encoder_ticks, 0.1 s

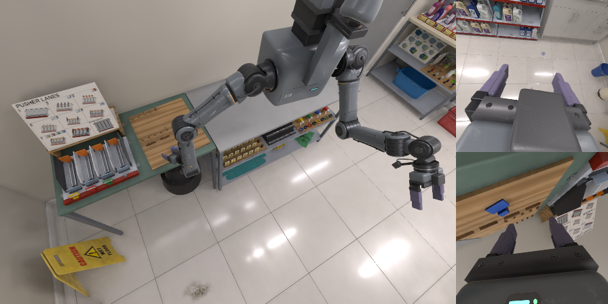R joints 14 68 -93 70 -70 -29 -86, -89 -668 950, -74 -49 -46, 41 -87 27, 68. L joints 33 2 -9 105 19 -86 -10, 675 220 1365, 78 0 -62, 0 -100 0, 94. Torso joints 676. Base. Camera 615 -577 2075, -46 20 -87, 34 94 4
2204,2818,993,2849,1246,1713,1070,68,2422,2068,1945,3245,2268,1066,1931,94,676,0,0,2048

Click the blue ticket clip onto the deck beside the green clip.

2194,2784,976,2819,1226,1734,1008,68,2422,2068,1946,3245,2268,1066,1931,94,676,0,0,2048
